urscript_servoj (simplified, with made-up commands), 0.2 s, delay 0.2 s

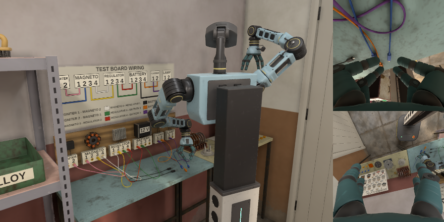R joints 33 140 -4 106 143 -108 -82, 266 -394 624, 0 0 -100, 0 100 0, 112, tips 19 -66 131, 19 66 131, -19 66 131, -19 -66 131. L joints 49 8 -87 69 68 -87 137, 350 16 54, -34 9 -94, -25 -97 0, 29, tips 19 23 109, 19 -23 109, -19 -18 131, -19 18 131. Torso joints 852. Base. Camera -946 686 692, 90 -37 -22, -38 -93 -1
right: servoj([0.5690, 2.4441, -0.0673, 1.8495, 2.4934, -1.8800, -1.4366])
right: rq_move(0)
right: set_thumb([0.019, -0.066, 0.131])
right: set_index([0.019, 0.066, 0.131])
right: set_middle([-0.019, 0.066, 0.131])
right: set_ring([-0.019, -0.066, 0.131])
left: servoj([0.8596, 0.1443, -1.5099, 1.1991, 1.1851, -1.5226, 2.3971])
left: rq_move(188)
left: set_thumb([0.019, 0.023, 0.109])
left: set_index([0.019, -0.023, 0.109])
left: set_middle([-0.019, -0.018, 0.131])
left: set_ring([-0.019, 0.018, 0.131])
set_torso([0.852])
set_base([0.000, 0.000, 0.0000])

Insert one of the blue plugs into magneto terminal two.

left: servoj([0.8191, 0.0845, -1.5312, 1.0539, 1.1615, -1.4560, 2.3093])
left: rq_move(187)
left: set_index([0.019, -0.024, 0.109])
set_base([0.000, 0.000, -0.0002])
